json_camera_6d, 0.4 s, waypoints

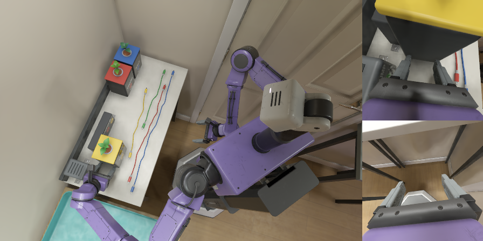R 87 62 1206, -72 10 69, 21 -92 34, 94. L -344 220 1034, 13 -36 93, 96 29 -2, 58. Base. Camera 1967, 8 -33 -94
{"right": {"position": [0.087, 0.062, 1.206], "rotation": [-0.665, -0.387, -0.638, 0.206, -0.917, 0.341], "gripper": 0.094}, "left": {"position": [-0.344, 0.220, 1.034], "rotation": [0.259, -0.889, -0.378, 0.958, 0.287, -0.019], "gripper": 0.058}, "base": [0.000, 0.000, 0.000]}

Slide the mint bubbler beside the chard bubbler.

{"right": {"position": [0.088, 0.061, 1.207], "rotation": [-0.665, -0.393, -0.636, 0.215, -0.915, 0.340], "gripper": 0.094}, "left": {"position": [-0.332, 0.184, 1.047], "rotation": [0.254, -0.890, -0.378, 0.960, 0.281, -0.016], "gripper": 0.058}, "base": [0.000, 0.000, 0.000]}
